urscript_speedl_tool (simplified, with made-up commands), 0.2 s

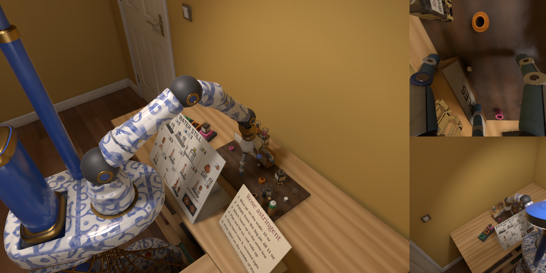R 178 931 852, 19 98 2, -95 18 24, 142, tips 0 -82 147, 71 41 146, -71 41 146. Base. Camera 978, -3 68 74, 100 4 0

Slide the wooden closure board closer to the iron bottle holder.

speedl(in_tool([0.000, 0.000, 0.000, 0.00, 0.00, 0.00]), a=5)
rq_move(17)
set_thumb([0.000, 0.000, 0.000])
set_index([0.000, 0.000, 0.000])
set_middle([0.000, 0.000, 0.000])
set_base([0.000, 0.000, 0.00])
